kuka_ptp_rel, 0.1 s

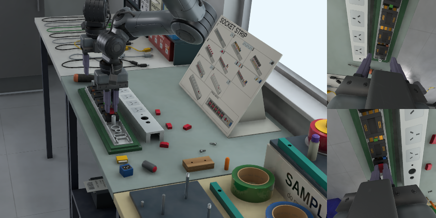R joints 42 -11 -116 87 -73 -46 102, 100 93 64, 0 0 -100, 100 -1 0, 13. L joints 35 74 -112 130 -23 -50 24, 102 301 107, 0 0 -100, -100 0 0, 55. Torso joints 637. Base. Camera -280 -1317 786, 33 83 -44, 94 -34 5

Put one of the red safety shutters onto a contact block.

R: PTP_REL {A1 -0.06, A2 0.00, A3 -0.08, A4 -0.18, A5 0.24, A6 0.00, A7 -0.23}
R: GRIP(0.0)
